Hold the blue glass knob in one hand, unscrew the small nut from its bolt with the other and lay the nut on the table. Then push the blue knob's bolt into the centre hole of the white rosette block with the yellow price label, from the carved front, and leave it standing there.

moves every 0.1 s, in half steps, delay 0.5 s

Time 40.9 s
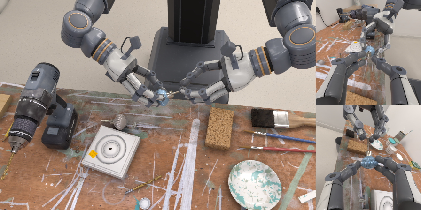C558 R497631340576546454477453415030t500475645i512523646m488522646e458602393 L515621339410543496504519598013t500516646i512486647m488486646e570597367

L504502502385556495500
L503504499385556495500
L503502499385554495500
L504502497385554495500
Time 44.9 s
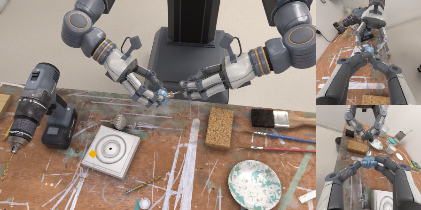C558 R497631340575546454477453415031t500475645i512523646m488522646e458602393 L515621339410543496512532594000t500507645i512497645m488490646e570597367

L504502497609448504500
L504502500609448504500
L504502502609448504500
L503502504609446504500
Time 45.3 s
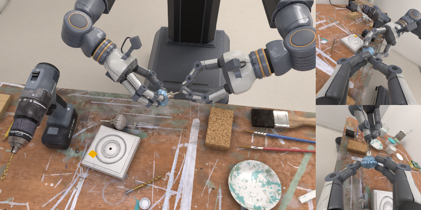C558 R497631340575547454477453415031t500475645i512523646m488522645e458602393 L515622338410543496476458588000t500507645i512497645m488490646e570597366

L503502504609448504500
L504502505609448504500
Rt500531486i500478492 L503502506609448504500
L502502508607448503500
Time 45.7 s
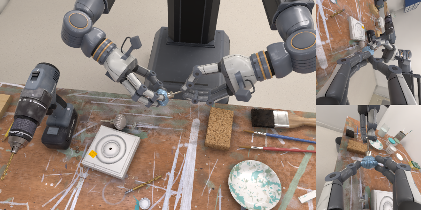C558 R497631340576547454477453415031t500475645i512523646m488522646e458602393 L515622337410543496457413522000t500507645i512497645m488490646e571597365

L501500507600452503500t500494498m500509496
L502498505566468503500
L501496503529486502500
hold
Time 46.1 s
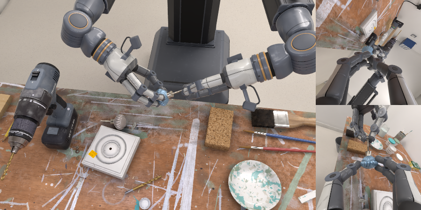C558 R497631340576546454477453415030t500475645i512523646m488522646e458602393 L516623337410543496467426441000t500507645i512497645m488490646e571598365

hold
Lt500495498m500506498
L501498503496502500500t500498499i500501500m500502499
L501498503487506500500t500501500i500499500m500499500
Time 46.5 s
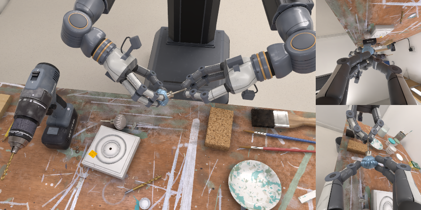C558 R497631340576546454477453415030t500475645i512523646m488522646e458602393 L516624338410543496494479402000t500507645i512497645m488490646e572599366

L500496500471514498500t500502500i500498500m500498500
L499496497437530498500t500503500i500496500m500497500
L499494497406546498500t500504500i500495500m500496500
L499494497389552495500t500506500i500492501m500495500
L498492499385554495500i500493501m500498500
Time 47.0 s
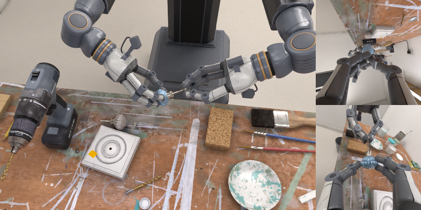C558 R497631340576546454477453415030t500475645i512523646m488522646e458602393 L516624338410543496495481402000t500508645i512497645m488490647e572599366

L497492501385554495500i500494502
L497490501385556495500m500501500
L497490501385556495500
L498492504384556497500i500499500
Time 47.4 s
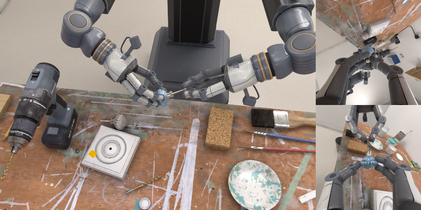C558 R497631340576546454477453415030t500475645i512523646m488522646e458602393 L516624338410543496477445420003t500511646i512494645m488487647e572599366

L497492505384554497500
L499494506385554495500
L498494508385554495500
L498496508386556496500
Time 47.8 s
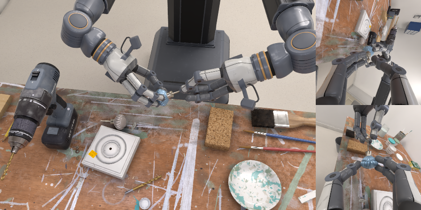C558 R497631340576546454477453415030t500475645i512523646m488522646e458602393 L516623337410544496457410496013t500515646i512487646m488485647e571598365

L500496509386556496500
L501496507385556495500
L502498508385554495500
L501500507385554495500
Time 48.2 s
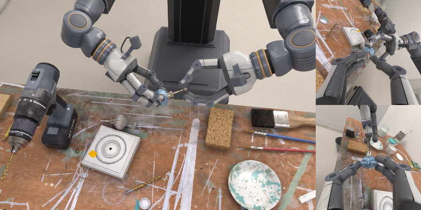C558 R497631340576546454477453415030t500475645i512523646m488522646e458602393 L515622338410543495469443576013t500516646i512486647m488485647e571597366

L502502508385556495500
L502502505385556495500
L503502504385556495500
L503502504385556495500
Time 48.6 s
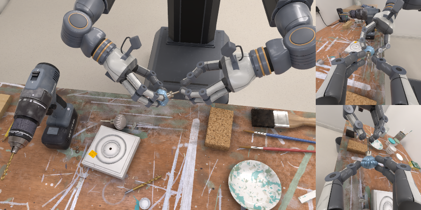C558 R497631340576546454477453415030t500475645i512523646m488522646e458602393 L515621339410543496504518598013t500516646i512486647m488485647e571597367

L504502502385556495500
L504504502386554496500
L503502499386554496500
L503502499385556495500
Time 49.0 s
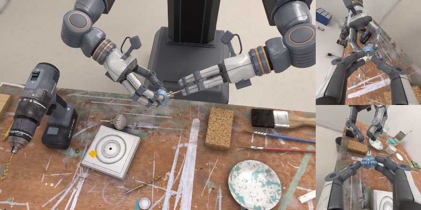C558 R497631340576546454477453415030t500475645i512523646m488522646e458602393 L515622340410543496537580547013t500516646i512486647m488485647e571597368

L502500496385556495500
L502500496391552496500
L501498498428534498500
hold
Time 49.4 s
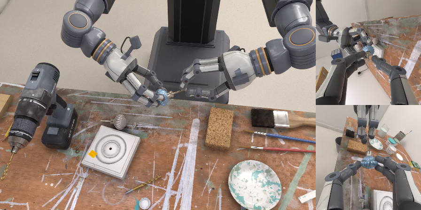C558 R497631340576546454477453415030t500475645i512523646m488522646e458602393 L516623340410543496541582461013t500516646i512486647m488485647e571598368

hold
hold
Lt500495500i500505500m500505500
hold
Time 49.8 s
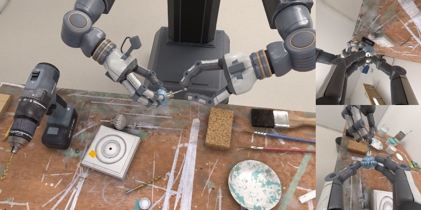C558 R497631340576546454477453415030t500475645i512523646m488522646e458602393 L516624339410543496516524404013t500516646i512486647m488485647e572599367

Lt500495500i500505500m500505500
Lt500495500i500505500m500505500
Lt500495500i500505500m500501500
Lt500499500i500502500m500501500
Lt500497498i500501499m500504498
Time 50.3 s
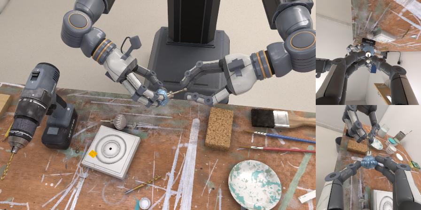C558 R497631340576546454477453415030t500475645i512523646m488522646e458602393 L516624339410543496510512401012t500515646i512486647m488486647e572599367

Lt500494497i500503498m500508497
Lt500492495i500504497m500509496
Rm500475489 Lt500493496
Lt500493497i500503499m500509496
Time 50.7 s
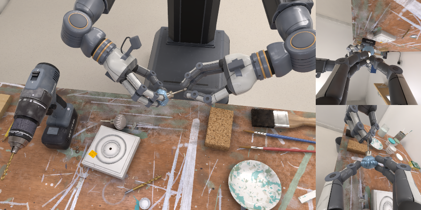C558 R497631340576546454477453415030t500475645i512523646m488522646e458602393 L516624339410543496510512401001t500510646i512493647m488490647e572599367

Lt500496499i500501500m500507498
L499496502522488501500t500499500i500500501m500504499
L498496504563470502500i500499501
L497494505593454504500t500498499i500501500m500505498
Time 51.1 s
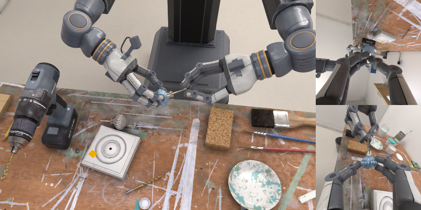C558 R497631340576546454477453415030t500475645i512523646m488522646e458602393 L516624339410543496510512401000t500507645i512496645m488490647e572599367

L499494506606448504500t500497499m500506498
L497492505609448504500t500496498i500502499m500507497
L498492504611448505500t500495498i500503499
L496492503609448504500m500508497
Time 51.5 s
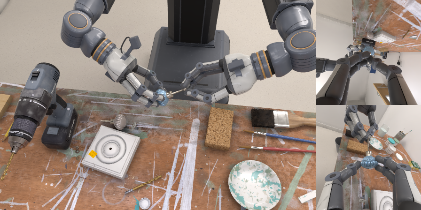C558 R497631340576546454477453415030t500475645i512523646m488522646e458602393 L516624339410543496513517402000t500505644i512496645m488491647e572599367

L497492501609448504500t500495498
L498490499609448504500i500503499
L498492499609446504500t500495498
L498492499609446504500m500507497
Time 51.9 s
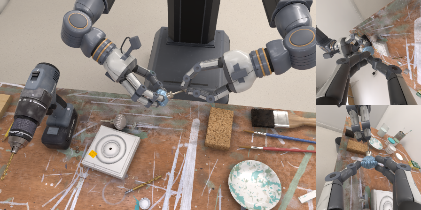C558 R497631340575546453476453415030t500475645i512523646m488522646e458602393 L516624340410543496538574444000t500505644i512495645m488490647e571598368

L497494496609448504500
L498496495608448505500t500495498
L500498496608448505500
L501498498609448504500
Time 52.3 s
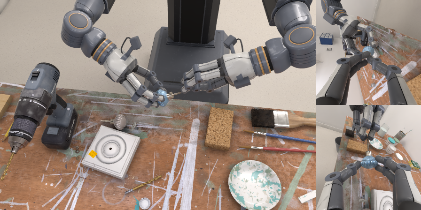C558 R497632340575547454477453415031t500475645i512523646m488522646e458602393 L515622340410543496541588525000t500505644i512496645m488492647e571597368

L501498498611448505500i500504498m500507497
L501500498609448504500
L501502498609448504500
L501502498609448504500
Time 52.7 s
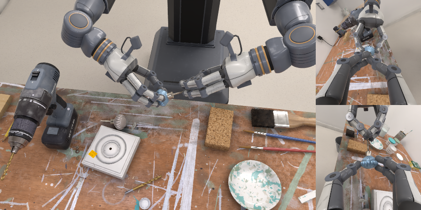C558 R497632340575547454477453415030t500475645i512523646m488522646e458602393 L515621339410543496516542589000t500504644i512496645m488492646e570596367

L502504501609448504500
R500496500500502500500 L504504502609448504500
L503504504609448504500
L503504504609448504500
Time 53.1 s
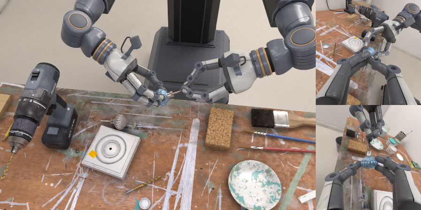C558 R497631341576547454478453415030t500475645i512523646m488522646e458602393 L515621338410543496480468593000t500504644i512496645m488492647e571596366

L502504505608448505500
L502502505608448505500
L502500505609448504500
L502500505609448504500
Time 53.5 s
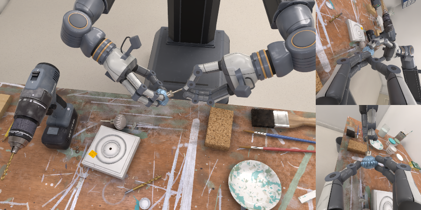C558 R497631341576547454478452415030t500475645i512523646m488522646e458602393 L516622337410543496458416533000t500504644i512496645m488493646e571597365

L501500507609448504500
L500498504587458503500
L499496502545478501500
hold
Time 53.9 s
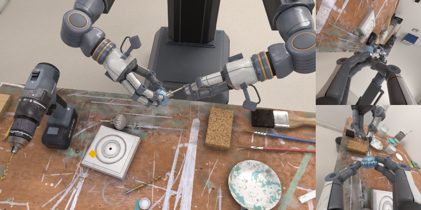C558 R497631340576546454477453415030t500476645i512524646m488522646e458602393 L516623338410543496464420451000t500503643i512496645m488495645e572598366

Lm500506498
L500496500500500500500
hold
hold
